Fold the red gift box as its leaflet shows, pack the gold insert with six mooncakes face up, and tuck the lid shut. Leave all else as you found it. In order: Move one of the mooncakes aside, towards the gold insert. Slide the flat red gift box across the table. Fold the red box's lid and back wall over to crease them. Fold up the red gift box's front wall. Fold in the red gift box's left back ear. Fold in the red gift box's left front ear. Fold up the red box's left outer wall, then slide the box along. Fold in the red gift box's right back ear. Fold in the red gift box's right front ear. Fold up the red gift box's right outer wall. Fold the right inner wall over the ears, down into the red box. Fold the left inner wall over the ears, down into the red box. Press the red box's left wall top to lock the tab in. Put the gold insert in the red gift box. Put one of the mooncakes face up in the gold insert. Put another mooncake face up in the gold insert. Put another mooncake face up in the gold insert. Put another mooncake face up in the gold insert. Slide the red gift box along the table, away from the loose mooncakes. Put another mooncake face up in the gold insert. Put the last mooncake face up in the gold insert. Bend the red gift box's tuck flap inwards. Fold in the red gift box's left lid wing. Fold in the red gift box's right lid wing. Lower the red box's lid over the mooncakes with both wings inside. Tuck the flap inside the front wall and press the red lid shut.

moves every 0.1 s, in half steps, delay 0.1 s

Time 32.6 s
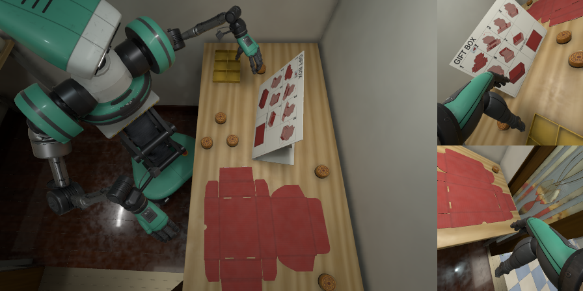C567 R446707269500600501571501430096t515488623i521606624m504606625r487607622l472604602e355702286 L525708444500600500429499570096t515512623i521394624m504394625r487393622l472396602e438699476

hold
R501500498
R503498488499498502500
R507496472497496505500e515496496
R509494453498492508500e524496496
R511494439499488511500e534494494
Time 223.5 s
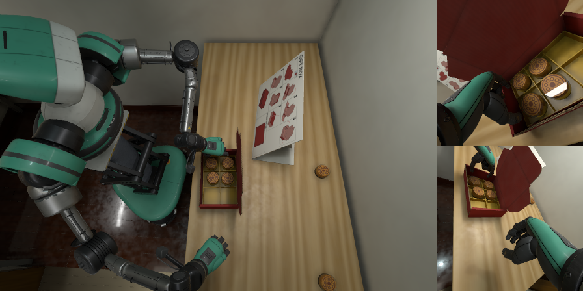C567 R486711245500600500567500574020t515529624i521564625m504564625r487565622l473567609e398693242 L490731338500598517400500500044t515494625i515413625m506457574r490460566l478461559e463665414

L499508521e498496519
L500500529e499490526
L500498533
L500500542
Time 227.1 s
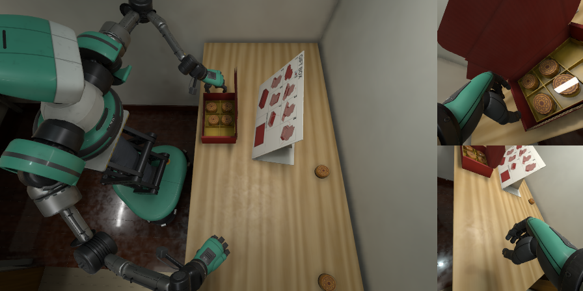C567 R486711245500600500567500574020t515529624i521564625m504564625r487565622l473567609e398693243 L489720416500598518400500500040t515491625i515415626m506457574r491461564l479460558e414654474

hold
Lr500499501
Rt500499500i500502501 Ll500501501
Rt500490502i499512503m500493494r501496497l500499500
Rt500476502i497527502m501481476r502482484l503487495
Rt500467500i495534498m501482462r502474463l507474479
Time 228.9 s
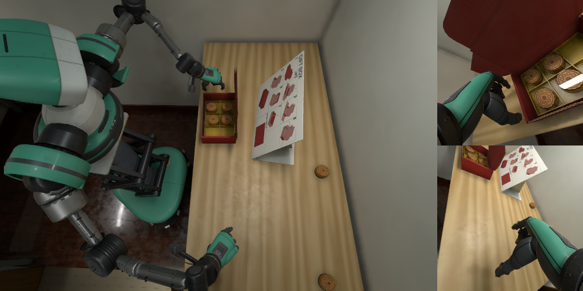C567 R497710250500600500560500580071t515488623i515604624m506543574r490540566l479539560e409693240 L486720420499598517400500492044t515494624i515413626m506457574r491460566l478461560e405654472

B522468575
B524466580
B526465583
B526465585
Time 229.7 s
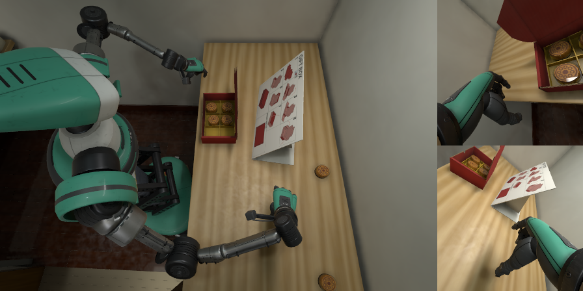C567 R545711286500600500521500598071t515488623i515604624m506543574r490540566l479539560e470693240 L464720436491598515413500451044t515494624i515413626m506457574r491460566l478461560e369654449

B516476556
B513481544
B509487531
B505492518
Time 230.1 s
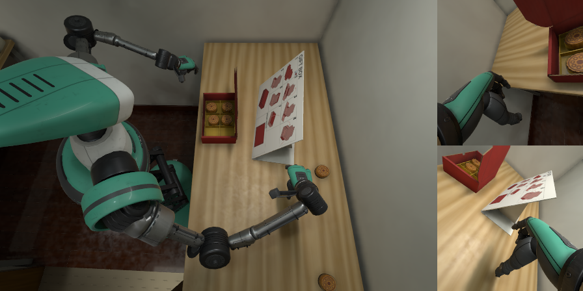C567 R559711304500600500505500600071t515488623i515604624m506543574r490540566l479539560e492693247 L455720439489598514422500438044t515494624i515413626m506457574r491460566l478461560e358654437

hold
hold
hold
hold
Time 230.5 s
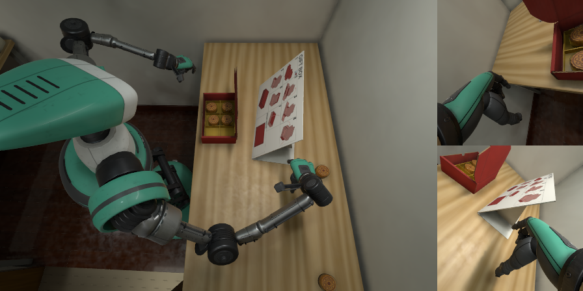C567 R561711308500600500502500600071t515488623i515604624m506543574r490540566l479539560e496693249 L452720439489598513424500435044t515494624i515413626m506457574r491460566l478461560e356654435

hold
hold
hold
hold
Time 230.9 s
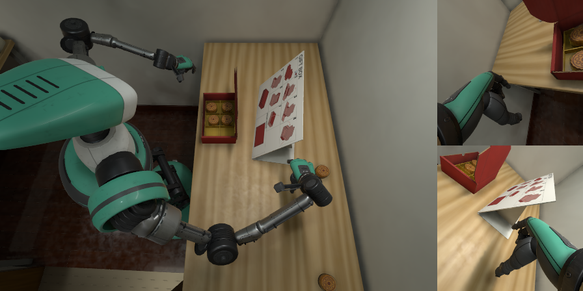C567 R561711308500600500502500600071t515488623i515604624m506543574r490540566l479539560e496693249 L453720440489598513424500435044t515494624i515413626m506457574r491460566l478461560e357654435

hold
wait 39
R534504503500506491500t501509501i500495501
R570508507498510481500t501515501i500489501
R589514518497516474500t500513501i500488501
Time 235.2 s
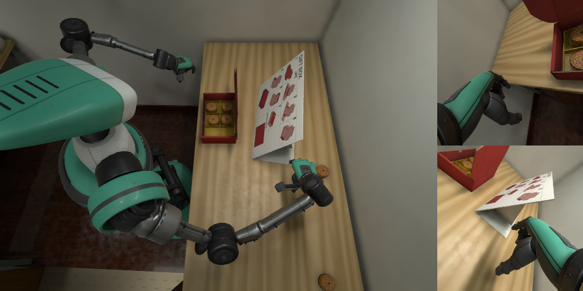C567 R565711308504600500505500600063t515494624i515600626m506543574r490540566l479539560e496692249 L452720439489598513424500435044t515494624i515413626m506457574r491460566l478461560e357654435

R589516527496518471500t500504501i500497501r500500499
R586520534497518470500t500517500i500485500m500500497r500500497l500500498
R585520536496518467500t500501500i500500499m500501500r500500499l501500500
R583522535496518467500i500504498m500500501r500500501
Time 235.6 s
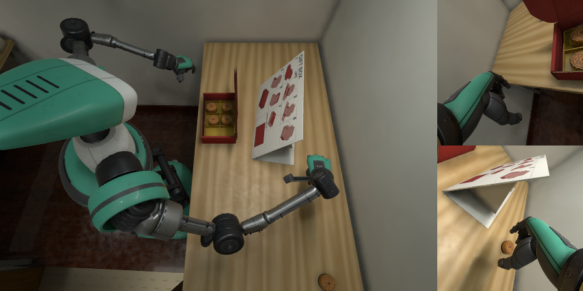C567 R583715313521598496516501599040t515509625i515585627m506544573r490540565l479539559e500690256 L452720440489598513424500435044t515494624i515413626m506457574r491460566l478461560e357654435

R581526534496518467500t500494500i500508499l500500501
R573538533497518470500t500497499i500500499
R560548528497516474500
R536538517499510484500
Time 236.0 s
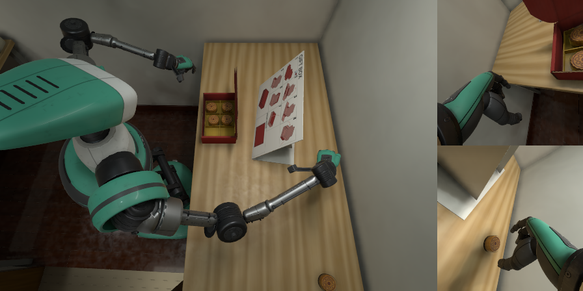C567 R599721319539591489528499596048t515504625i515591625m506543575r490540566l479539560e502689265 L452720440489598513424500435044t515494624i515413626m506457574r491460566l478461560e357654435

hold
hold
hold
hold
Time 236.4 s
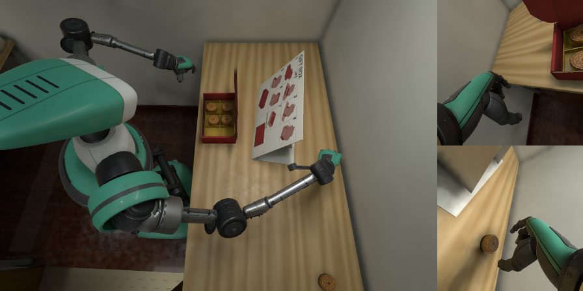C567 R602724321543589488531498595049t515503624i515590625m506543575r490540566l478539560e502689268 L452720439489598513424500435044t515494624i515413626m506457574r491460566l478461560e357654435

hold
R512538503
R523574509t500504500i500495500
R518590509498498499500i500495501
R509570504t500509501i500491501m500500498r500500498l500500498
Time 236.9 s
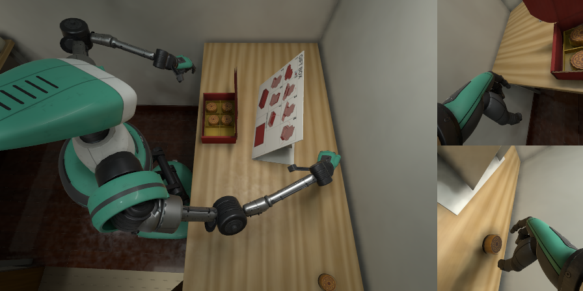C567 R604731321543589488531498595047t515504624i515589625m506543575r490540566l478539560e502688271 L452720439489598513424500435044t515494624i515413626m506457574r491460566l478461560e357654435

R500542500t500501500i500499500m500500499r500501500l501500500
Rt500504500i500496500r500500499l501500500
Rt500499500i500502500m500500501r500500501
Rt500501500i500498500
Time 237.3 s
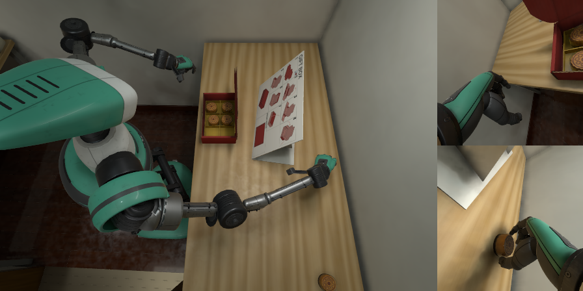C567 R605741322544589488530499595039t515509624i515583626m506543573r490540565l479539559e502688274 L453720440489598513424500435044t515494624i515413626m506457574r491460566l478461560e357654435

Rt500504500i500496500
hold
Rt499500500i500499500
R500500500t500504500i500496500m500500499
Rt501508499i501492499m500500497r500500497l500500498
Rt501512499i501488499l500500497
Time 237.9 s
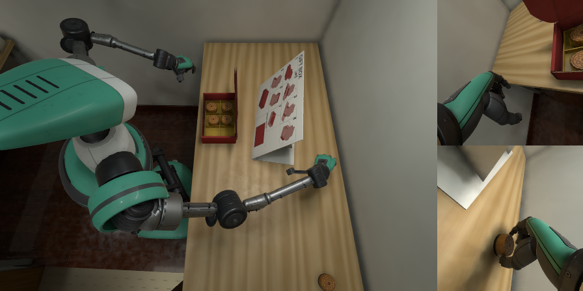C567 R605741322544589488530499595036t515511624i515581626m506544574r490540566l479539559e502689274 L452720440489598513424500435044t515494624i515413626m506457574r491460566l478461560e357654435

Rm500500497r500500497
R500498500t501513499i501488498m500500497r500500497l501500497
Rm500500497r500500497
Rm500500497r500500497l501501498
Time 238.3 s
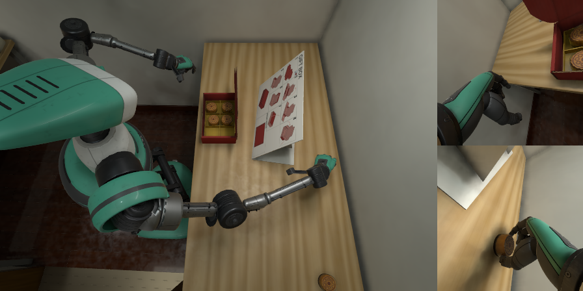C567 R605741322544589488530499595034t515512624i515579625m506544570r490540562l479539556e502688275 L452720440489598513424500435044t515494624i515413626m506457574r491460566l478461560e357654435

Rm500500497r500500497l500500498
R500492500
R496454498m500500497r500501498l500500498
R491412496500502500500
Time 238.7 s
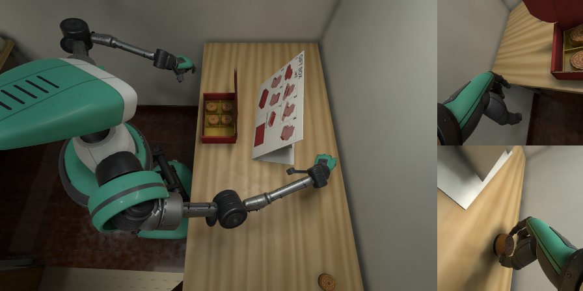C567 R605740322544589488530499595035t515512624i515579625m506544566r491540559l479539553e502688275 L453720440489598513424500435044t515494624i515413626m506457574r491460566l478461560e357654435

R469394485500504500500
R443406475500508500500m500501498r499501499l500501499
R415434464500508500500
R403452458502508501500
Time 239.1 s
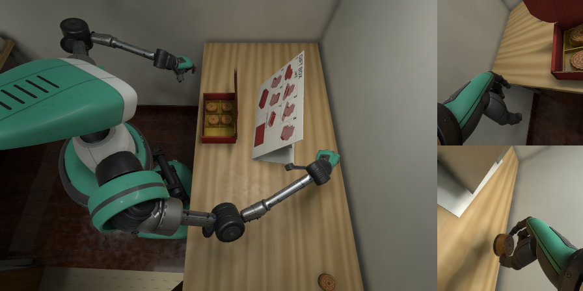C567 R598721319544589486533498594035t515512624i515579625m506544563r490541557l479540552e500691265 L453720440489598513424500435044t515494624i515413626m506457574r491460566l478461560e357654435

R395466455501508503500r500501499l500501499
R394468454501508503500
R394470454499508502500
R393468456499508502500
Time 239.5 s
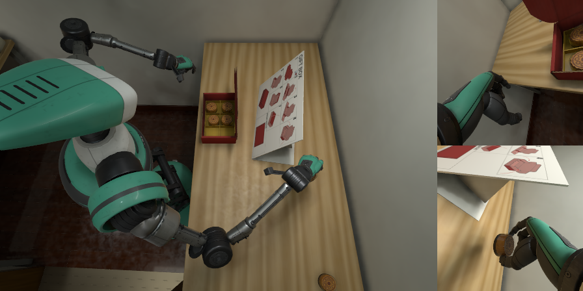C567 R577713310544589484538497592035t515512624i515579625m506545563r490542556l478541551e491698246 L453720439489598513424500435044t515494624i515413626m506457574r491460566l478461560e357654435

R394464463499510502500
R394458472501510503500
R399446489499508502500
R404436507498508504500e495498491
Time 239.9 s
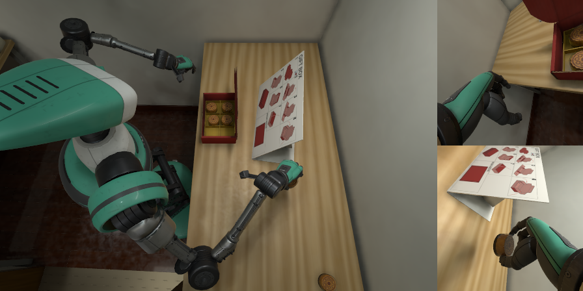C567 R556706303543589482544497590035t515512624i515579625m506545563r490542556l478541551e481698232 L452720439489598513424500435044t515494624i515413626m506457574r491460566l478461560e357654435

R409428528498508504500
R417426540501510503500
R420422546499510502500
R422422547499508502500
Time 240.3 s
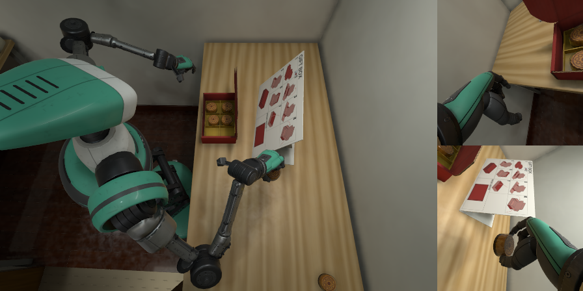C567 R538692309541589479549498587035t515512624i515579625m506545563r490542556l478541551e483697233 L452720440489598513424500435044t515494624i515413626m506457574r491460566l478461560e357654435

R422420547500508500500e572452554
R422422547500508500500e576428549
R428426543499508502500e574414549
R432430541501506503500e565406549
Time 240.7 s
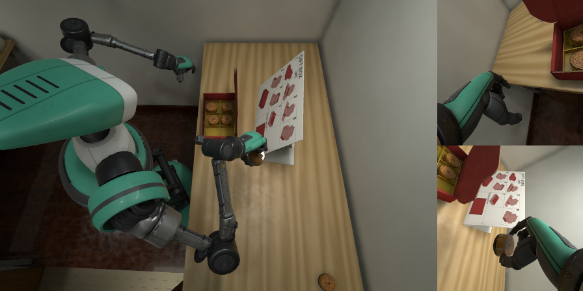C567 R523676318540588476554498584035t515512624i515579625m506545563r490542556l478541551e496689243 L452720440489598513424500435044t515494624i515413626m506457574r491460566l478461560e357654435

R435434540501506503500e558380532
R436434541502506501500e547354522
R435442544501508503500e534350532
R430464560501508503500e522368557
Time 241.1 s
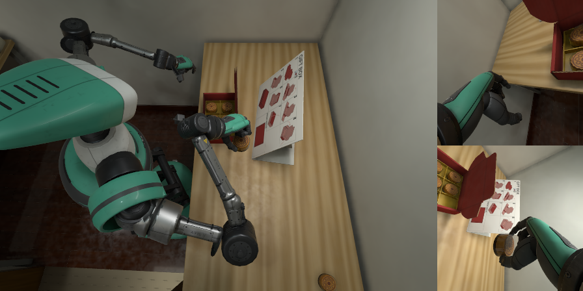C567 R510663326539589475557498582035t515512624i515579625m506545563r490542556l478541551e508666251 L453720440489598513424500435044t515494624i515413626m506457574r491460566l478461560e357654435

R430496573499508502500e513392575
R447538579500508500500e505424573
R464572576502508501500e500448560
R475590570502508501500e497460558
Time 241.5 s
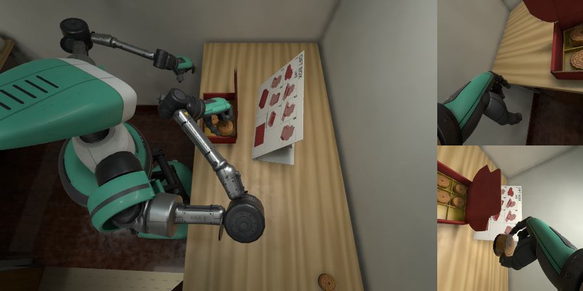C567 R498665340537588472562499578035t515512624i515579625m506545563r490542556l478541551e511644264 L452720440489598513424500435044t515494624i515413626m506457574r491460566l478461560e357654435

R482594567502508501500e491460565
R483598567502508501500e491470571
R488598567502508501500e492502578
R490600568502506501500e493530581
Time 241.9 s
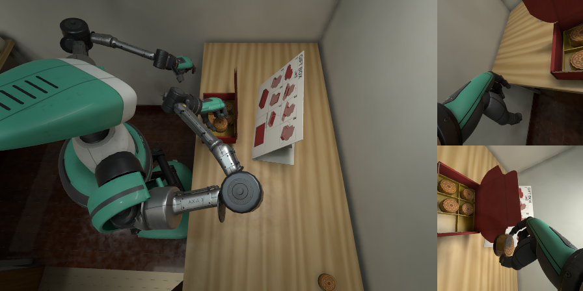C567 R494684353535589470567499574035t515512624i515579625m506545563r490542556l478541551e510636277 L452720439489598513424500435044t515494624i515413626m506457574r491460566l478461560e357654435

R492602567502506501500e492546578
R493602565502506501500e485548577
R494600564503508499500
R492604558503506499500
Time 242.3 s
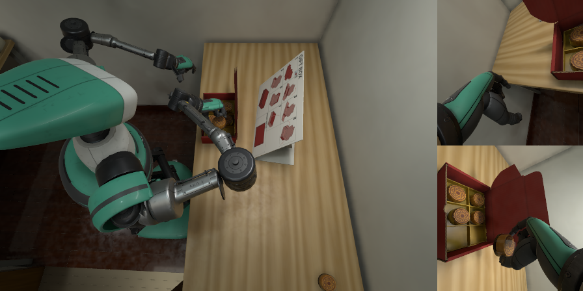C567 R492704366534589468571499571035t515512624i515579625m506545563r490542556l478541551e507642293 L453720440489598513424500435044t515494624i515413626m506457574r491460566l478461560e357654435

R493594548502504501500
R496558527
hold
hold
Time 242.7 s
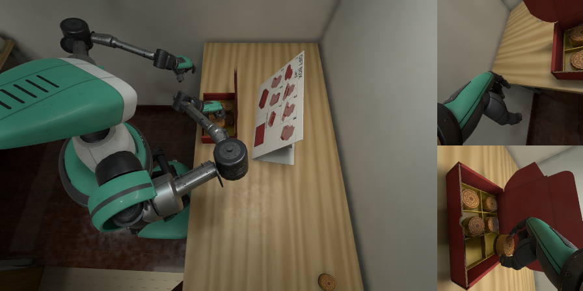C567 R491720374533589467573499568035t515512624i515579625m506545563r490542556l478541551e504652304 L453720440489598513424500435044t515494624i515413626m506457574r491460566l478461560e357654435

hold
R499500502
hold
R509508500
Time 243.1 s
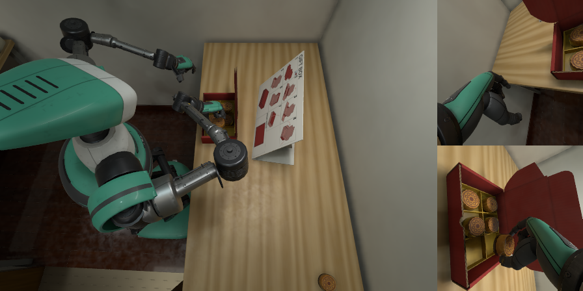C567 R491720374532589468573499569035t515512624i515579625m506545563r490542556l478541551e504653303 L452720440489598513424500435044t515494624i515413626m506457574r491460566l478461560e357654435

R533530496
R551556491e509518480
R544578492e505528489
R524582496502500501500e498536499
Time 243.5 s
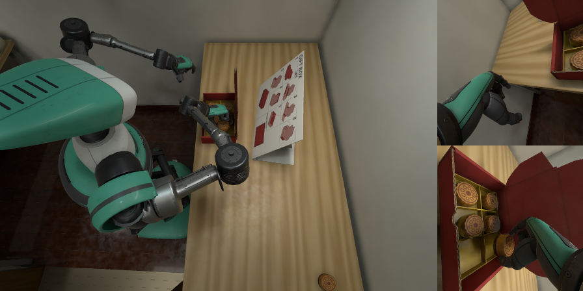C567 R498727373532589467573499569035t515512624i515579625m506545563r490542556l478541551e505655301 L452720440489598513424500435044t515494624i515413626m506457574r491460566l478461560e357654435

R507566499e494534504
R502542501t500509500i500493500r500501500e494522504
R498520499t500502500i500498500r500501500
Rt500499500i500501500r500499500
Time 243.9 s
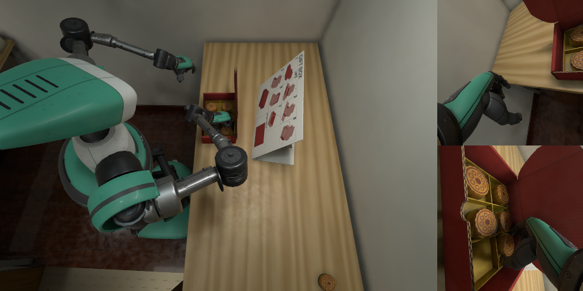C567 R500739373532589468573498568035t515512625i515580625m506545563r490543556l478541551e504661302 L452720440489598513424500435044t515494624i515413626m506457574r491460566l478461560e357654435

Rt501498500r500499500
Rt501497500i500501500
Rt501496500i500502500
Rt501495500i500502500
Rt502495500
Rt502494500
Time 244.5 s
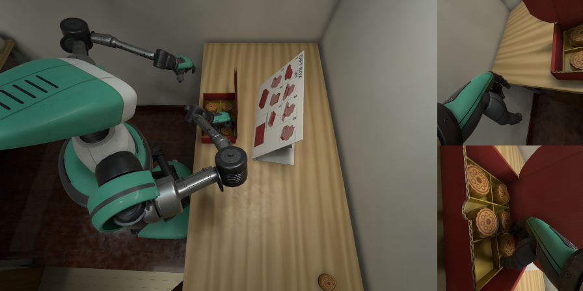C567 R500739373532589468573498569039t514510624i515583625m506545563r490542556l478541551e504661302 L453720440489598513424500435044t515494624i515413626m506457574r491460566l478461560e357654435

hold
Rt503494500i501501500
Rt503494500
R498486499t503493500i501502500
R498448499
R493418501502500501500i500501500
R478426500504502506500t500502500m500499503r500499502l500499501e507464490
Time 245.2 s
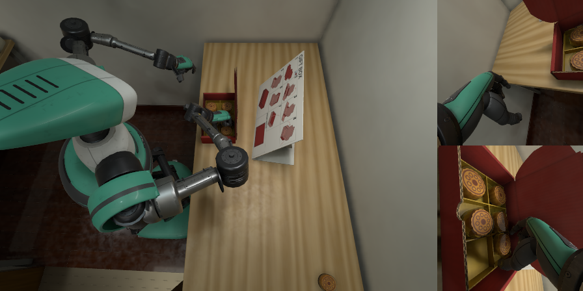C567 R499733373532589468573498569046t517504625i516584625m506545563r490542556l478541551e505660301 L453720440489598513424500435044t515494624i515413626m506457574r491460566l478461560e357654435

R465458499507502514500t498504500i499496500m500499512r500498510l501498509
R470482499511502523500t498510500i499490500m500499511
R480492499516504527500t499511500i500488500
R490496498519504531500t500511500i500489500l500500502
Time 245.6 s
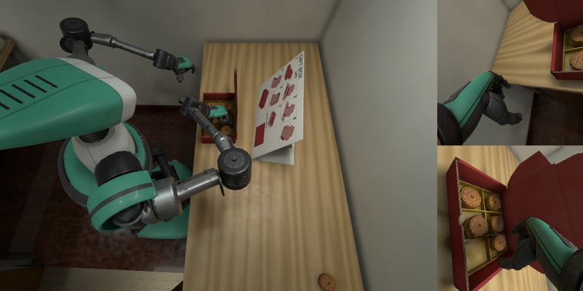C567 R493725373522594473573502568036t515510625i515578625m506543574r490540565l479539559e506655298 L452720440489598513424500435044t515494624i515413626m506457574r491460566l478461560e357654435

R490498498518504533500t500510500i500495500
R490498498518502533500t500509500i500497500
R482502500517502530500t500501499i500496499r500501499
R470512503513502524500t500499500i499500500r500501500
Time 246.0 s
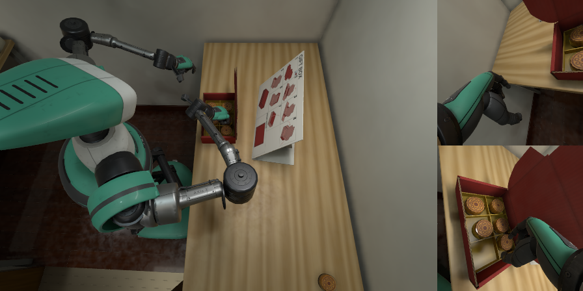C567 R490725373500599485574510567020t515522625i515570625m506543574r490540566l479539560e509659288 L452720439489598513424500435044t515494624i515413626m506457574r491460566l478461560e357654435

R463518504509502518500t500499500i500501500e500516496
R474514503t500506500i500497500m500500499r500500499l500500499
Rt501511498i501491498m500500497r500500497l500500497
Rt500503500i499500500m500501500r500499500l501500500
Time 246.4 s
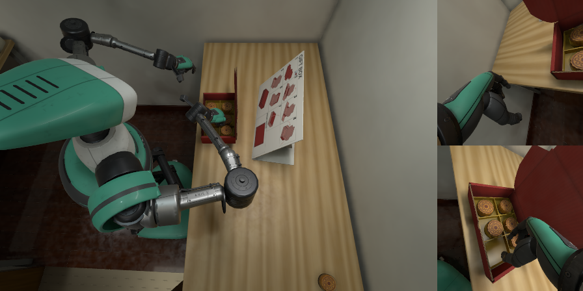C567 R484728374490599490573514567017t515524624i515568625m506543574r490541565l479539559e510662285 L452720440489598513424500435044t515494624i515413626m506457574r491460566l478461560e357654435

Ri500503501m500500501r500500501l500500501
Rm500500502
R500514500i500501500
R501536498t500499500
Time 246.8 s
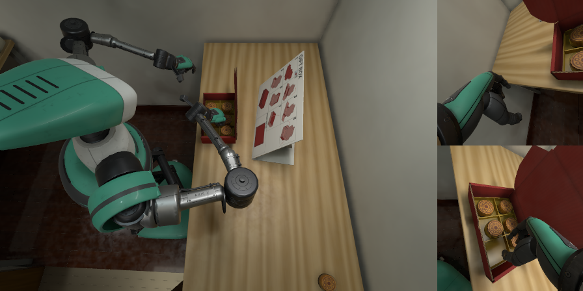C567 R485728374490599491573514567016t515525624i515569626m506543574r490540566l479539559e509662286 L452720440489598513424500435044t515494624i515413626m506457574r491460566l478461560e357654435

R501552498
R503552499
R501548498
R501542498
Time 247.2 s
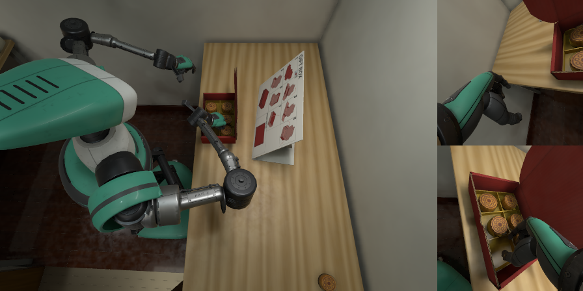C567 R485737374490599490573514567017t515525624i515569625m506543574r490540566l478539559e509666286 L452720440489598513424500435044t515494624i515413626m506457574r491460566l478461560e357654435

R501528503
R500512509e498500510
R499508511i500503501
R498508513i500505501
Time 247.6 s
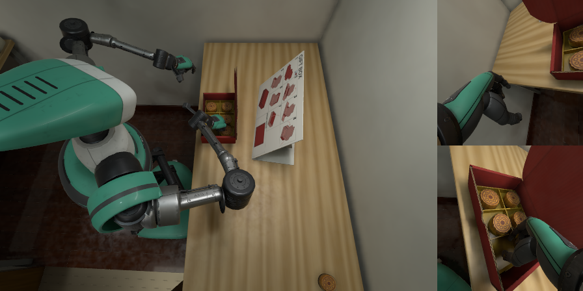C567 R485741374490599491573513567015t515524624i515565624m506543574r490540566l478539559e508669286 L452720439489598514424500435044t515494624i515413626m506457574r491460566l478461560e357654435

R499508511499500502500i500506501
hold
Ri500508502
hold
Ri500509501
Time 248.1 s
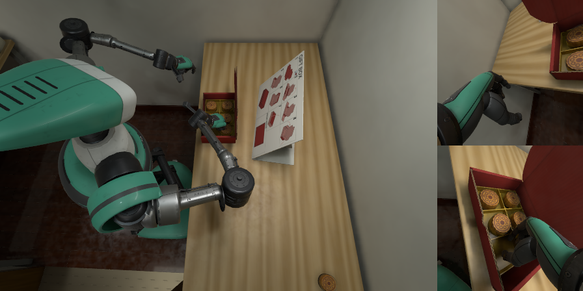C567 R485741375490599492574513566015t515524624i515566625m506543574r490540566l478539559e508668288 L452720439489598514424500435044t515494624i515413626m506457574r491460566l478461560e357654435

R499500502497500501500t500504500i500500501
R499478497500504500500t500505500i500496500
R502460496502512496500t500505500
R511460501505522494500t500504500i501494499
R515478505504528491500t500504500
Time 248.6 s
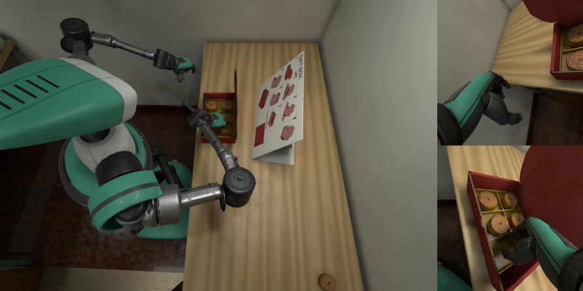C567 R485738375491599493576511564010t515529624i515564626m506543574r490540566l478539559e508667287 L453720440489598513424500435044t515494624i515413626m506457574r491460566l478461560e357654435

R519488511504530491500t500504500
R518490513504530491500t500502499i500497499e493498528
R521490512507530490500t500499500i500501500
R518492509507528490500t500501500i499500500
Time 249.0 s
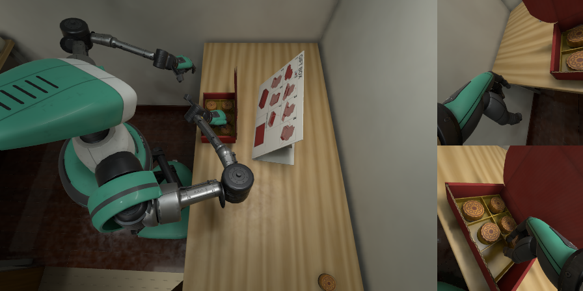C567 R489734377496600497588505548004t515533624i516560625m506543574r490540566l478539559e507667291 L452720440489598513424500435044t515494624i515413626m506457574r491460566l478461560e357654435

R511494505503518495500t500505499i500497499m500500499r500500499l500500499
Rt501510497i501492497m500500497r500500497l501500497
Rt501510497i502491497
Rm500500497r500500497l501501497
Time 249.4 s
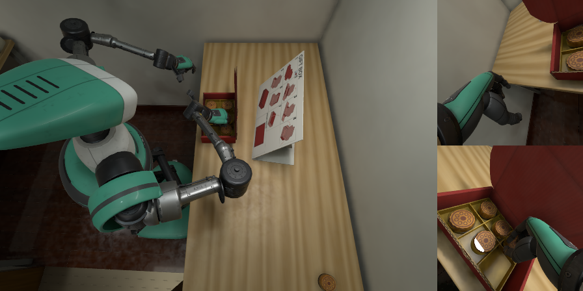C567 R491733379500600500593500536000t516537623i516556623m506543573r490540564l479539558e506668294 L452720440489598513424500435044t515494624i515413626m506457574r491460566l478461560e357654435

R500498500t500503499m500500497r500500497l501500498
R498468499t499493503i498507503m500500503r500500504l500500503
R498426499t499495502i498506502m500500502r499501503
R488420470500506500500t499492502i498509502m500500502r499500503e513464482
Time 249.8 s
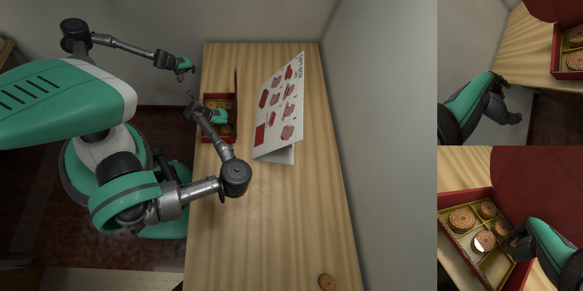C567 R491731379500600500593500536000t516540622i517554623m506543570r491540562l479539556e506667294 L452720440489598513424500435044t515494624i515413626m506457574r491460566l478461560e357654435

R476448429500514500500t500482502i499518502m500500502r500500501l500500501e515476463
R463478396500522500500t500471501i499528501e514494451
R461488386500526500500t500473500i500525500r500500501e510500451
R462494384497528501500i500515499e511476459
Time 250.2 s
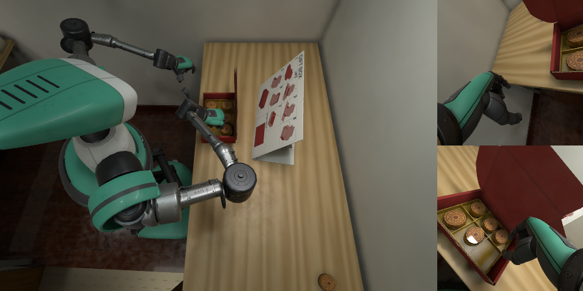C567 R487720367500600501596500528024t515521626i515575627m507543574r490540566l479539559e509662288 L452720440489598513424500435044t515494624i515413626m506457574r491460566l478461560e356654435

R467496383497530501500e512448461 Lt500499500
R487496383497530501500e510440451 L513500486496506498500t500494500i500505500
R511494383497530501500e510456423 L531498468490516498500t500488500i500510500
R544496393496528503500e504476393 L545496453486524496500t500489500i500511500
